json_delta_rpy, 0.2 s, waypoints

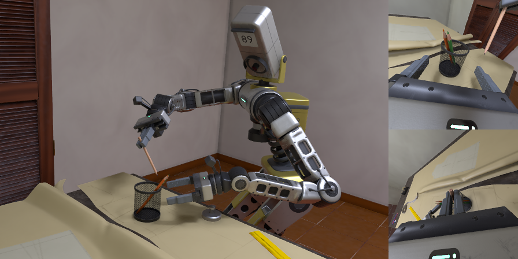R 486 305 206, 29 84 -46, 76 -49 -43, 6. L 390 389 82, 97 -1 -24, -1 -100 0, 110. Camera 431 1474 562, -9 -96 -25, -100 7 7

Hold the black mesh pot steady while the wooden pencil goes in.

{"right": {"position": {"x": -11.2, "y": 14.2, "z": 12.6}, "rotation": {"roll": 0.1, "pitch": -8.7, "yaw": 3.1}, "grip": 0.03}}
